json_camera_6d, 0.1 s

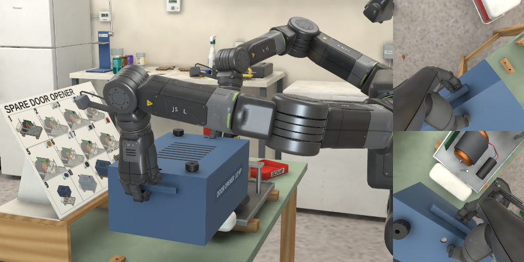R 47 29 1470, -27 73 -63, 19 68 70, 42, tips 14 20 124, 23 77 125, 6 77 125, -10 43 56, -22 42 51. L -102 94 1178, 28 38 88, 19 -92 34, 42, tips 15 -20 124, 24 -77 125, 6 -77 125, -10 -43 56, -22 -42 51. Base. Camera 630, 0 -98 -22
{"right": {"position": [0.047, 0.029, 1.470], "rotation": [-0.943, -0.070, 0.326, 0.193, 0.683, 0.704], "gripper": 0.042, "thumb": [0.014, 0.020, 0.124], "index": [0.023, 0.077, 0.125], "middle": [0.006, 0.077, 0.125], "ring": [-0.010, 0.043, 0.056], "little": [-0.022, 0.042, 0.051]}, "left": {"position": [-0.102, 0.094, 1.178], "rotation": [-0.942, -0.071, 0.328, 0.186, -0.923, 0.336], "gripper": 0.042, "thumb": [0.015, -0.020, 0.124], "index": [0.024, -0.077, 0.125], "middle": [0.006, -0.077, 0.125], "ring": [-0.010, -0.043, 0.056], "little": [-0.022, -0.042, 0.051]}, "base": [0.000, 0.000, 0.000]}

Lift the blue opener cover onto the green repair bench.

{"right": {"position": [0.038, 0.080, 1.452], "rotation": [-0.942, -0.071, 0.328, 0.197, 0.673, 0.713], "gripper": 0.027, "thumb": [0.018, 0.047, 0.116], "index": [0.023, 0.061, 0.122], "middle": [0.005, 0.061, 0.121], "ring": [-0.011, 0.043, 0.055], "little": [-0.021, 0.042, 0.051]}, "left": {"position": [-0.111, 0.146, 1.158], "rotation": [-0.943, -0.072, 0.326, 0.190, -0.918, 0.347], "gripper": 0.027, "thumb": [0.019, -0.047, 0.117], "index": [0.023, -0.060, 0.122], "middle": [0.006, -0.062, 0.121], "ring": [-0.011, -0.043, 0.055], "little": [-0.021, -0.041, 0.051]}, "base": [0.000, 0.000, 0.000]}
